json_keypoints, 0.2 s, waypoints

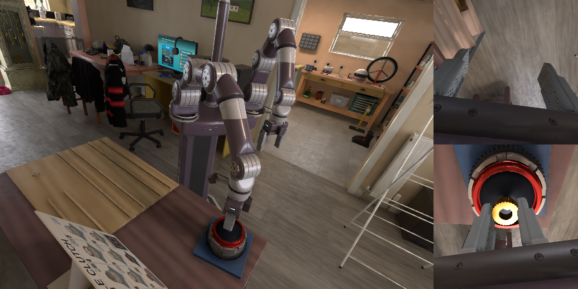R 545 -198 132, 0 0 -100, -68 73 0, 32. L 331 107 239, 0 0 -100, 0 100 0, 94. Base. Camera 867 -502 665, -73 46 -51, 45 88 15
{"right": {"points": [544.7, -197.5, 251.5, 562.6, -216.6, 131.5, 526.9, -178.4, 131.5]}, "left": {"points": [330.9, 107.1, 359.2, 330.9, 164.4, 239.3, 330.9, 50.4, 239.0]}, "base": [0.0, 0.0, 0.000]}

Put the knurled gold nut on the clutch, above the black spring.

{"right": {"points": [547.1, -196.3, 250.5, 553.9, -203.8, 130.5, 540.1, -189.1, 130.5]}, "left": {"points": [333.7, 108.4, 358.1, 333.5, 165.5, 238.2, 333.5, 51.5, 238.1]}}
